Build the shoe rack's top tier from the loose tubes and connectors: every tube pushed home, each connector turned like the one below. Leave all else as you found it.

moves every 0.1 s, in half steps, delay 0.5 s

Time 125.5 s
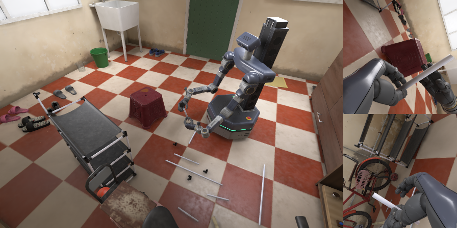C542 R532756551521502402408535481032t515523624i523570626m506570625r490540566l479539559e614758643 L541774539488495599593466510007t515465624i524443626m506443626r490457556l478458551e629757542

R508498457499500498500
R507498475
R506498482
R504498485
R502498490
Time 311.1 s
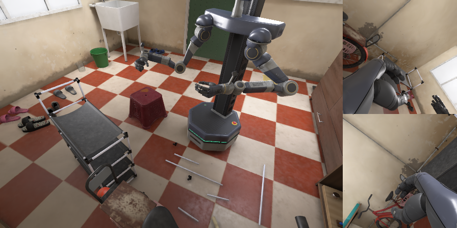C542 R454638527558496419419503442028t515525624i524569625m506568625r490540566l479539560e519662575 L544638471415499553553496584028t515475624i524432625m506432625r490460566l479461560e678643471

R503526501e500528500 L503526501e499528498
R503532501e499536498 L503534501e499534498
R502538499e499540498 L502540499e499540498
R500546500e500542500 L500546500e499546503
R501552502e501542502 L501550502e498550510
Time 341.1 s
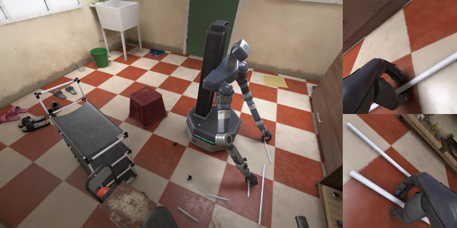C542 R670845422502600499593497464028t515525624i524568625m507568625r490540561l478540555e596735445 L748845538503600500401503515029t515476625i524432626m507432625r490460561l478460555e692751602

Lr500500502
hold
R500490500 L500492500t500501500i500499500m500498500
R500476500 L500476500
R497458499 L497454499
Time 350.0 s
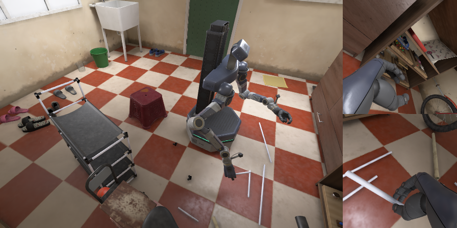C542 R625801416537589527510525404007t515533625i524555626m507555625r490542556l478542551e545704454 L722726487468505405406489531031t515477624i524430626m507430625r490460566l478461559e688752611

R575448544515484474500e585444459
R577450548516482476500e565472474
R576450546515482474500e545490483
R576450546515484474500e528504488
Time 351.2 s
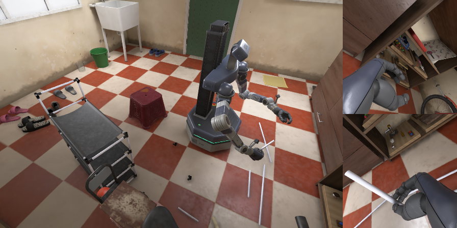C542 R673769447557545569560534428007t515533625i524555626m507555625r490542556l478542551e577680432 L722726487468505405406489531031t515477624i524430626m507430625r490460566l478461559e688752611

R576450546515486474500
R579450547513484475500
R579450547513484475500
R573454543514486477500
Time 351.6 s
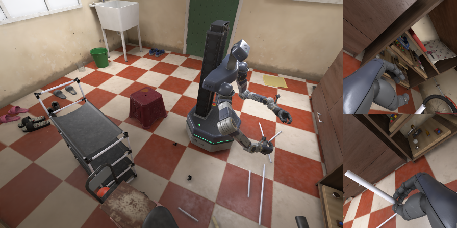C542 R690757457554526580575529441007t515533625i524555626m507555625r490542556l478542551e587685430 L722726487468505405406489531031t515477624i524430626m507430625r490460566l478461559e688752611

R544472527509492485500t501512497m499494497r500501499
R515490509
hold
hold
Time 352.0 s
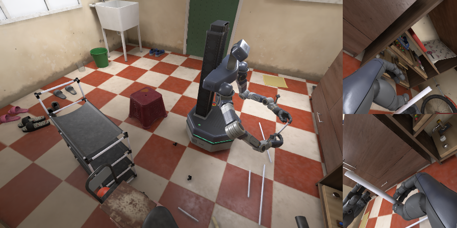C542 R709745469544504589588518456007t515533625i524555626m507555626r490542556l478542551e601692429 L722726487468506405406489531031t515477624i524430626m507430625r490460566l478461559e688752611

hold
hold
L493506473498500501500
L485514450496500502500
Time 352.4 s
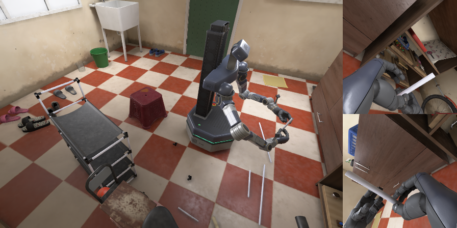C542 R717739474540496592591512461007t515533625i524555626m506555625r490543556l478542551e610697430 L722726487468505405406489531031t515477624i524430626m507430625r490460566l478461559e688752611

L484512452
L489504470
L494500487
hold
hold
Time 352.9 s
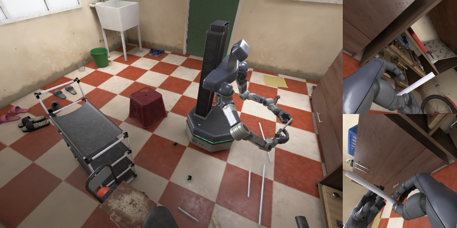C542 R717739474540496592591512461007t515533625i524555626m506555625r490543556l478542551e610697430 L721726484468505405406489531031t515477624i524430626m507430625r490460566l478461559e688752609

hold
L500498500
Lt500495500i500506500m500505500
hold
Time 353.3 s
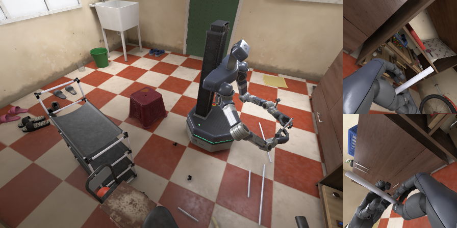C542 R717740474540496592591512461007t515533625i524555626m506555625r490543556l478542551e610697430 L719728477468504405406489531031t515477624i524430626m507430625r490460566l478461559e687754602

Lt500495500i500506500m500506500
Lt500495500i500506500m500506500
Lt500496500i500506500m500506500
Lt500496500i500506500m500506500
Lt500496500i500505500m500506500
Lt500495500
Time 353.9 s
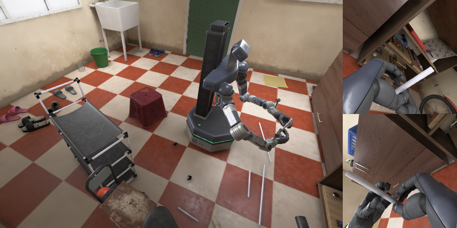C542 R717740474540496592591512461007t515533625i524555626m506555625r490543556l478542551e610697430 L719728477468504405406489531025t515473624i524434626m507433626r490460566l478461559e687754602

Lt500494498i499504498m499503498
Lt501482493i498510496m499508495r500500498l501500498
Lt503473488i497514494m499512493r500500497
Lt503476490i497512495l501500497
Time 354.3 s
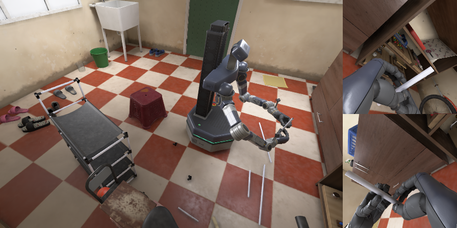C542 R717740474540496592591512461007t515533625i524555626m506555625r490543556l478542551e610697430 L719728477468504405406489531013t515469624i524441626m507440626r490460566l478461559e687754602

Lt503475490i497514495r500500497
Lr500500497l501500497
hold
Lt502477491i496512495m498511495r500500497l500500498
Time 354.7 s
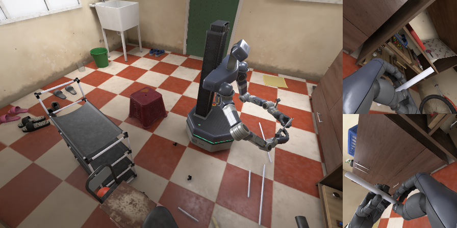C542 R717740474540496592591512461007t514533625i524555626m506555625r490543556l478542551e610697430 L719728477468504405406489531008t515467624i524444625m506443625r490460566l479461559e687754602

Lt502479492i496511495m499510496l500500498
Lt502480493m499509496r500499497l500500498
Lt502481493i498510496m500508496l500499498
Lt502482494
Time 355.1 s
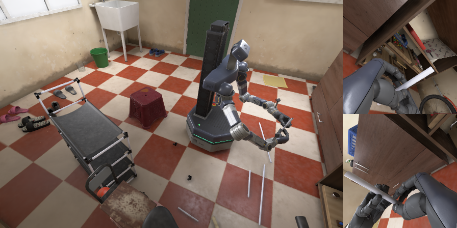C542 R717740474540496592591512461007t514533625i524555626m506555625r490543556l478542551e610697430 L719728477468504405406489531007t515466624i525444626m507444625r490460561l479461555e687754602

Lr499499498l500499499
hold
Lr499499499l500499499
Lr500498499
Ll500499499
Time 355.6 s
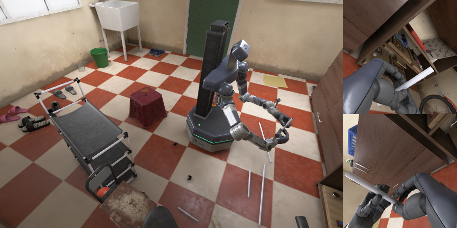C542 R717740474540496592591512461007t514533625i524555626m506555625r490543556l478542551e610697430 L719728477468504405406489531007t515466624i524444625m507444625r491459558l479460553e687754602

Rt501506499i499497499m500497499
Rt501500500i500499500m500499500
Rt500499500i500502500m500502500
Rt500498500i500503500m500503500
Rt500497500i500504500m500504500
Rt500493500i500510500m500508500r500499502l500499501
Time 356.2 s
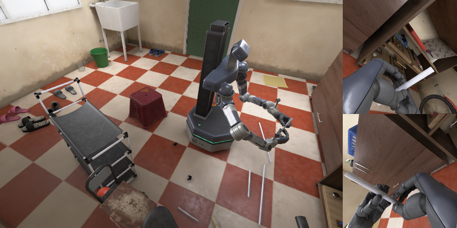C542 R717740474540496592591512461007t514533625i524555626m506555625r490543556l478542551e610697430 L719728477468504405406489531007t515466624i524444625m507444625r490457556l478458551e687754602

Rt500491499i500513499m500512499r500497503l500500503
Rt500494499m500510500r500498506l500499504
Rr500499504l501497504
Rt501500500i500502500r500500503l501498505
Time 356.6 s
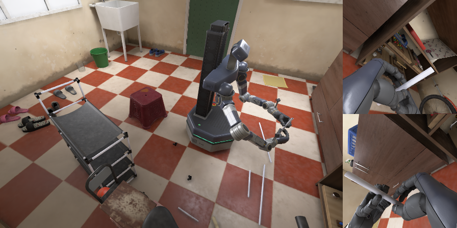C542 R717740474540496592591512461012t514531625i524557626m506558625r490543556l478542551e610697430 L719728477468504405406489531007t515466624i524444625m507444625r490457556l478458551e687754602

Rr500501504
hold
Rr500500502l501500502
Rr500500502
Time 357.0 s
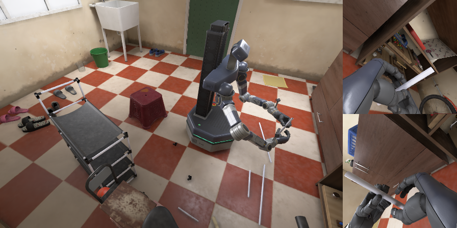C542 R717740474540496592591512461032t514523624i524570625m506569625r490540560l478541554e610697430 L719728477468504405406489531007t515466624i524444625m507444625r490457556l478458551e687754602

hold
Rr500499501
hold
R496498495t500499500m500501500
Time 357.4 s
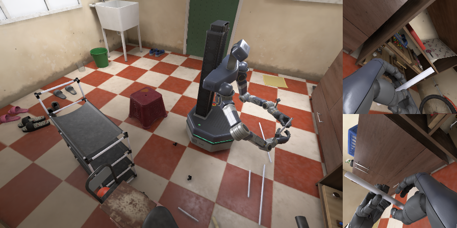C542 R717740474540496592591512461032t515523625i524571625m506570626r490541564l478539558e610697430 L719728477468504405406489531007t515466624i524444625m507444625r490457556l478458551e687754602

R490500482
R483504466m500501500e497490499
R477512456498500501500e495488498
R475520461494502507500e486490497
R477532477486508517500e474490496
R482538493479512522500e468486496 Lt503481493
R485546504478514525500
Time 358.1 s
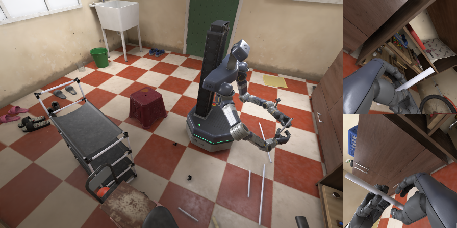C542 R716739473540496592591512461033t515523625i524571625m506570626r490540566l479539560e609696430 L719728477468504405406489531007t515466624i524444625m507444625r490457556l478458551e687754602

R486546513476512525500
R487550514476512525500 L502500504
R488550512478512525500 L502498506
R488550514478512525500 L506498508498504501500t503480493
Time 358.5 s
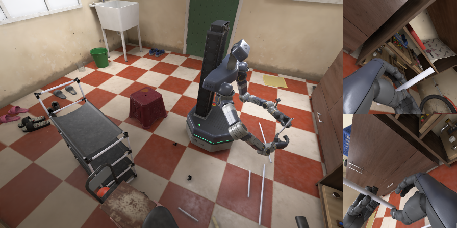C542 R711745464542503590589516458034t515522625i524571625m506571626r490540566l479539560e606693429 L719728477468504405406489531007t515466624i524444625m507444625r490457556l478458551e687754602

R488548514475514524500 L509496511497508499500
R488550514475514524500 L513498516497510497500
R488550514478512525500 L514498518497512497500
R489552515478512525500 L518500521497512497500
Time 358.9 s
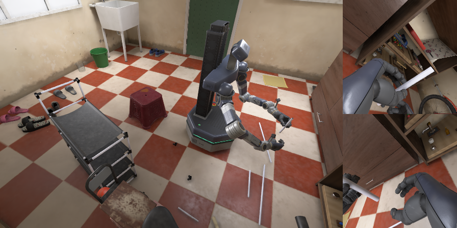C542 R708756465548527583581523446034t515522625i524571625m506571626r490540566l479539560e601692429 L719728477468504405406489531007t515466624i524444625m507444625r490457556l478458551e687754602

R488552514478514525500 L515498520497512497500
R488550514476514525500 L516500522497512499500
R488550514476512525500 L518502523497510499500
R490552513478512525500 L523502523499508498500e573346503
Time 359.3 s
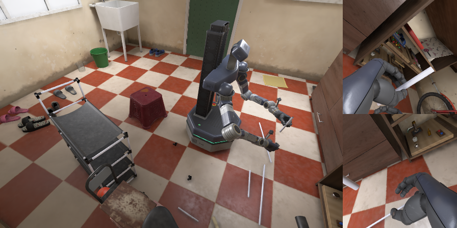C542 R706767467550546573572526435034t515522625i524571625m506571626r490540566l479539560e597700430 L720728479465503406407490535007t516466624i524444625m507444625r490457556l478458551e693750607

R490552513478514525500 L520498522498510496500e553364486
R491552515476514525500e557528517 L520496522497510497500e532396482
R491552515476514525500e564524518 L518496521497512497500e519430483
R491552515478514525500e567524524 L515498520497512497500e511448485
